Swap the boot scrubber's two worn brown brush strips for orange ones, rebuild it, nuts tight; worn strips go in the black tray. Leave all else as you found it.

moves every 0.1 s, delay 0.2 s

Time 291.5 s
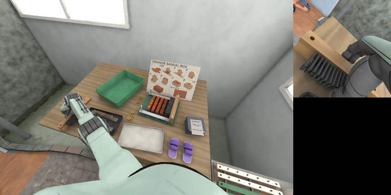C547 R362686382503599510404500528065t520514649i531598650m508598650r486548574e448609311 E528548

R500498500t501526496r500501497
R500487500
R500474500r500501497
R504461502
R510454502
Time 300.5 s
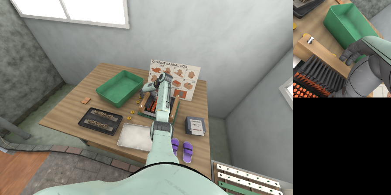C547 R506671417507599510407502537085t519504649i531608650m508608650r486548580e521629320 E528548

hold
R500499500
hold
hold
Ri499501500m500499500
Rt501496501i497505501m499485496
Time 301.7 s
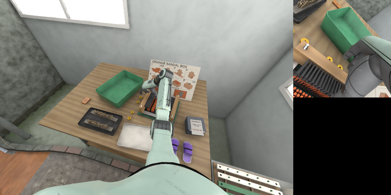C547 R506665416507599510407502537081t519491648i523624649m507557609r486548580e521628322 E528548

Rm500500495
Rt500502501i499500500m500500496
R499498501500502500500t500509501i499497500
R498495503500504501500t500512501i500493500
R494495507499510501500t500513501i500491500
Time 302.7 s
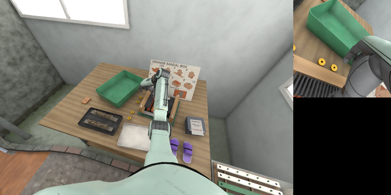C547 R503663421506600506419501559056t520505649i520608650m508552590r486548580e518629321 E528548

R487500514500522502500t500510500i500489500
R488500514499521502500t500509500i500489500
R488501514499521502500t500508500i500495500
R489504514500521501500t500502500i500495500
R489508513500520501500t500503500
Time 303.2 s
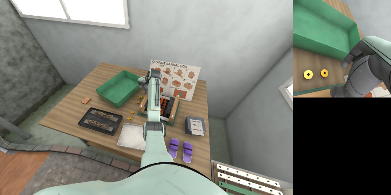C547 R495663429504600502451500587031t520521649i520591650m508552590r486548580e511629321 E528548

R489515512500519502500i500496499
R491523510500516501500t500511498i501488498m500500497r500500497
R494529507500511500500t500501500i500499500m500501500r501500500
R498531504501506500500t501508498i501493499m500500499r500500499
R499530501t500496501i499505501m500500502r500500502
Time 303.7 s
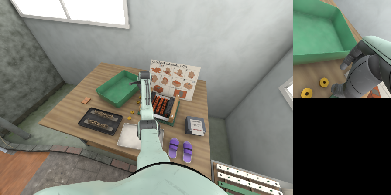C547 R489670436501600500485500599022t520527649i520584649m508552589r486548579e504628322 E528548

R500523499
R500515499i499505501
R500509499
Rt500499500
hold
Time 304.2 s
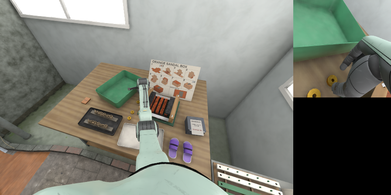C547 R489684437501600500491500600022t520528649i520585650m508552590r487548580e503629321 E528548

hold
R500501500
R500509500
R500516499
R500518499499500501500
R500516499
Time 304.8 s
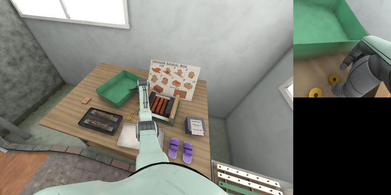C547 R489687437501600500491500600023t519527649i520585650m508552590r487548580e503629321 E528548

R501509500
hold
hold
Rt500502500i500499500
Rt500505500i500495500
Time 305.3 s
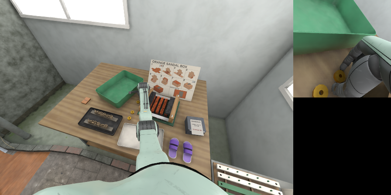C547 R489692437500600500491500600022t519527649i520585650m508552590r487548580e503629322 E528548

Rt500505500
R500501499t500505500i500495500
Rt500504500i501494500
Rt500504500i501494500
Rt500504500i501494500
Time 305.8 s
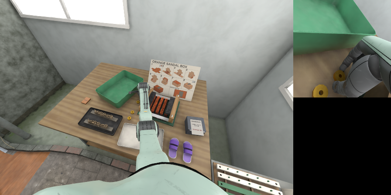C547 R489692437500600500491500600015t520532649i520581650m508552590r487548580e503629322 E528548

Rt499500500i500498500
Rt500505498i501493498m500500499r500500499
Rt501511497i502487496m500500496r500500496
Rt502516496i502484495
Rm500500496r500500496
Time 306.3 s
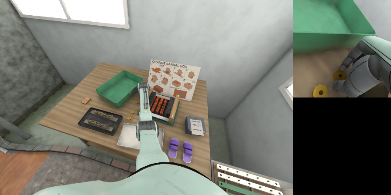C547 R489692437500600500491500600011t519535648i521577650m508552589r487548579e503629321 E528548

Rt502515496m500500496r500500497
Rm500500496r500500497
Rm500500496r500500497
R500499500m500500496r500501497
R500488500
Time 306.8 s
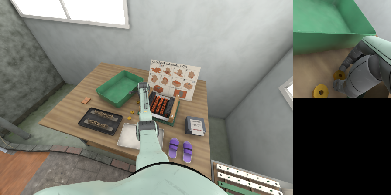C547 R489692437500600500491500600010t520536648i521577650m508552582r487548573e503629321 E528548

R500473500m500500496r500501497
R500456501
R503445501500498500500m500501497r500501497
R513444503500491500500
R524453505499484500500
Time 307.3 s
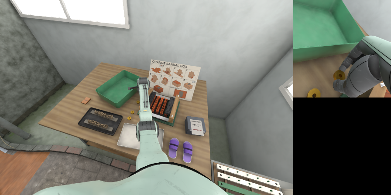C547 R489678437500600500490500600010t520535648i521577650m508553577r487550569e503629321 E528548

R534469508499478500500m500501499r500502499
R539484509499475500500
R537493508500476501500
R532495507500479501500
R527498506500482501500
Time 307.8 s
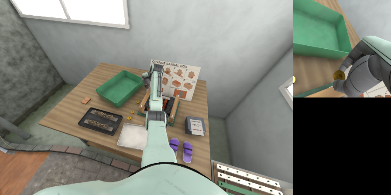C547 R506661440500600500452501588011t520535648i521577650m508554575r487552567e517616332 E528548

R522501505500486500500
R515503503500491500500
R507501501
hold
hold
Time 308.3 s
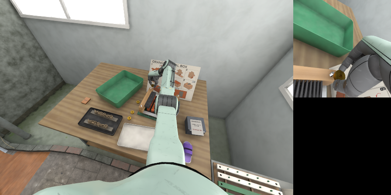C547 R516661442500600499433500575011t520535648i521577650m508554575r487552567e525601339 E528548

R495502500501500500500
R491505500
R489506500500500499500
R491504501
R495503500
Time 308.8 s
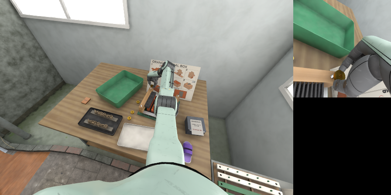C547 R513662443500600500433500575011t520535648i521577650m508554575r487552567e524602338 E528548

R499502500501500500500
R500503500
R500505500
R500507500
R500507500
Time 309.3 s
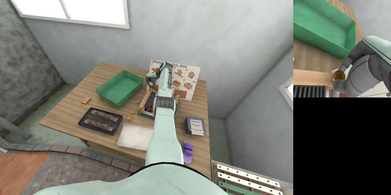C547 R511664443501600501433500575011t520535648i521577650m508554575r487552567e523603338 E528548

hold
R500501500
hold
hold
R500500500500508500500
R500500500500516500500
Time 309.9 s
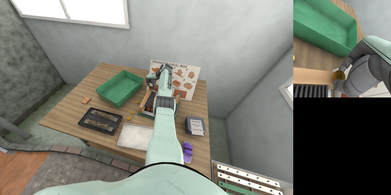C547 R511667443501600501433500575011t520535648i521577650m508554575r487552567e523603338 E528548

R500499500500521500500
R500500500500525500500
R500500500500528500500
R500500500500529500500
R500500500501529500500
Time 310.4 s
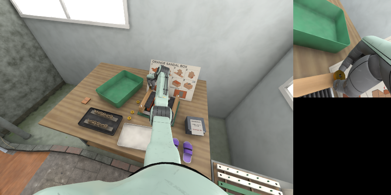C547 R512667443500600500459500591011t519535648i521577650m508554575r487552567e519615332 E528548

R500500500501529500500
R500500500500529499500
R500500500499530499500
R500500500500530500500
R500500500500530499500
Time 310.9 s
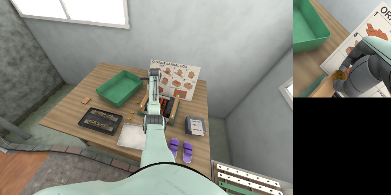C547 R512667443500600501514499599011t519535648i521577650m508554575r487552567e511623327 E528548

R500500500500530499500
R500500500500531500500
R500500500499529500500
R500500500499523499500
R500500500500519499500
